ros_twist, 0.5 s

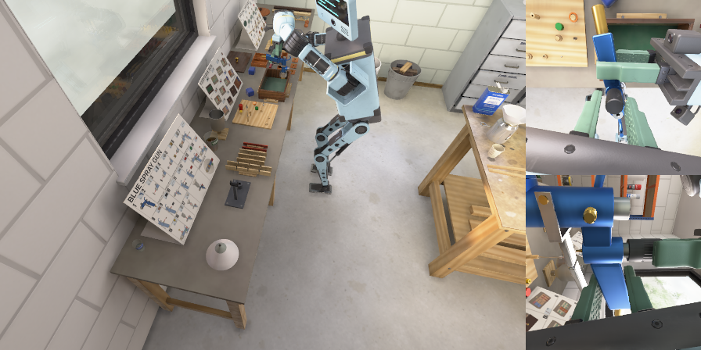R 491 -47 1097, 8 99 6, -25 -3 97, 28. L 451 -55 1140, 0 -1 -100, -26 -97 0, 30. Base. Camera 255 1608 2079, 10 -60 -79, -98 -18 1

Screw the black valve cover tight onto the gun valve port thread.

right_twist: {linear: {x: 0.000, y: 0.000, z: 0.000}, angular: {x: 0.00, y: 0.00, z: 0.00}}
right_gripper: {position: 0.000}
left_twist: {linear: {x: 0.001, y: 0.000, z: 0.001}, angular: {x: -0.01, y: 0.01, z: 1.93}}
left_gripper: {position: 0.030}
cmd_vel: {linear: {x: 0.000, y: 0.000}, angular: {z: 0.000}}
